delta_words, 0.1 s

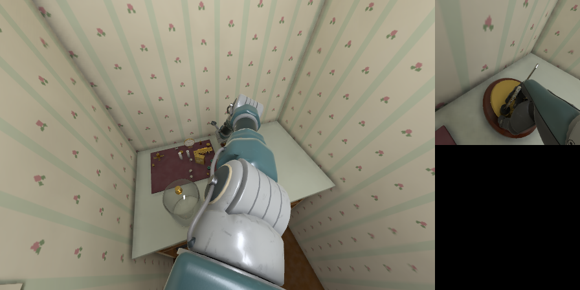R 61 748 693, -20 94 27, 79 -1 61, 18, tips 15 24 124, 15 70 125, 6 43 73, -10 40 65, -21 39 59. Base. Head -73 49. Camera 791, 0 75 66, 100 0 0

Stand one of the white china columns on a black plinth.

R right 1 near 1t500500500i500499500m500500501r500500502l500500501 B500500500
